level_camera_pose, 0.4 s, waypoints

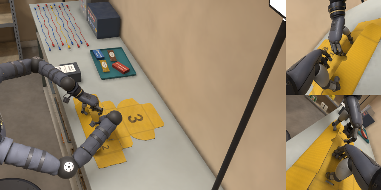R -76 1243 1170, 2 100 1, -40 0 92, 56, tips 15 11 125, 21 83 125, 4 82 125, -12 83 122, -27 85 109. L -146 1210 1260, 17 98 -3, -98 17 12, 37, tips 16 -11 113, 15 -82 114, 6 -44 74, -10 -40 66, -21 -39 59. Base. Camera 1260, 7 64 77, 99 -10 0
R481811542502600501460500592056t500500500i500500500m500500500r500500500l500500500 L464803565517598497402517512037t500500500i500500500m500500500r500500500l500500500 B500500500

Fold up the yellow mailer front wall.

R481816542500600500461500592042t503506500i500501500m501500500l500501500 L462802565515599497403516520034t496497499m500500499
